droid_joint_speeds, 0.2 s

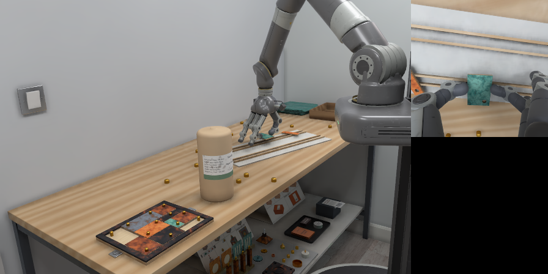R joints 46 41 -2 109 -6 35 -108, 413 -380 39, 1 -1 -100, 64 77 0, 42, tips 0 -34 159, 30 111 168, 0 31 160, -30 111 168. Torso joints 715. Base. Camera 268 1203 510, 24 -93 -28, -97 -23 -5

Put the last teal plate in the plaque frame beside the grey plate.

[-0.27, -0.28, -0.02, 0.13, -0.05, 0.17, 0.21, 0.82, 0.000, 0.000, 0.000, 0.000, 0.000, 0.000, 0.000, 0.000, 0.000, 0.000, 0.000, 0.000, 0.000, 0.000, 0.000, 0.00]
